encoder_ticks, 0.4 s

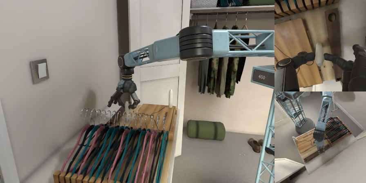R joints -5 87 -74 79 85 73 -29, 741 -425 101, 3 -3 -100, 71 -70 4, 21, tips 0 -25 157, 30 108 169, 0 19 160, -30 108 170. Torso joints 635. Base. Camera 948 653 541, -23 -93 -30, -97 25 -1
1997,3036,1203,2944,3013,2880,1722,21,0,-25,157,30,108,169,0,19,160,-30,108,170,635,0,0,2048

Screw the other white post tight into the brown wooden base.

1980,3009,1189,2973,2998,2896,1685,6,0,-17,154,30,96,175,0,5,154,-30,100,175,635,0,0,2048
